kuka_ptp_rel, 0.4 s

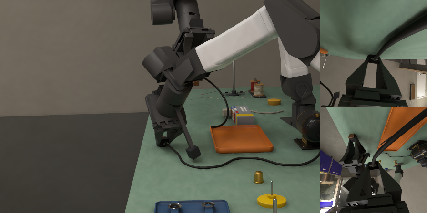R joints 0 9 89 83 52 -101, 375 -229 156, -2 61 -79, -98 -16 -10, 24. L joints 45 52 65 17 66 -22, 458 -171 13, 18 -74 -64, 97 24 0, 24. Camera 576 1008 328, -9 -98 -19, -99 10 -4

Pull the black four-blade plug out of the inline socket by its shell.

R: PTP_REL {A1 0.96, A2 -1.28, A3 1.45, A4 0.52, A5 -0.10, A6 0.18}
R: GRIP(14.3)
L: PTP_REL {A1 0.10, A2 -0.79, A3 2.43, A4 -3.26, A5 -0.07, A6 0.38}
L: GRIP(14.1)
